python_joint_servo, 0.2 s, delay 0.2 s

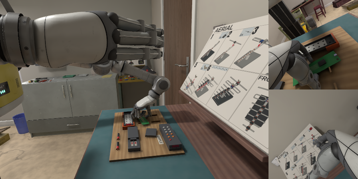R joints 6 46 38 138 -121 68 -84, 504 -327 425, 67 73 -14, 74 -68 1, 104, tips 9 -10 133, 25 112 135, 7 113 135, -11 113 131. L joints 81 17 -130 21 -35 101 15, 655 169 19, -1 13 -99, 100 4 0, 23, tips 15 -23 122, 17 -78 123, 7 -46 80, -11 -44 71. Torso joints 845. Base. Camera 448 -627 410, 21 95 -25, 97 -23 -6
right.servo_j([0.111, 0.805, 0.669, 2.410, -2.113, 1.181, -1.465])
right.gripper.move(0.104)
right.move_thumb(0.009, -0.010, 0.133)
right.move_index(0.025, 0.112, 0.135)
right.move_middle(0.007, 0.113, 0.135)
right.move_ring(-0.011, 0.113, 0.131)
left.servo_j([1.406, 0.294, -2.262, 0.364, -0.610, 1.766, 0.255])
left.gripper.move(0.023)
left.move_thumb(0.015, -0.023, 0.122)
left.move_index(0.017, -0.078, 0.123)
left.move_middle(0.007, -0.046, 0.080)
left.move_ring(-0.011, -0.044, 0.071)
torso.move(0.845)
base.move(0.000, 0.000, 0.000)

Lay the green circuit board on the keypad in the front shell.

right.servo_j([0.111, 0.805, 0.668, 2.410, -2.114, 1.181, -1.465])
left.servo_j([1.406, 0.294, -2.262, 0.364, -0.611, 1.764, 0.256])
left.gripper.move(0.015)
left.move_thumb(0.016, -0.029, 0.122)
left.move_index(0.017, -0.075, 0.122)
left.move_ring(-0.011, -0.043, 0.071)
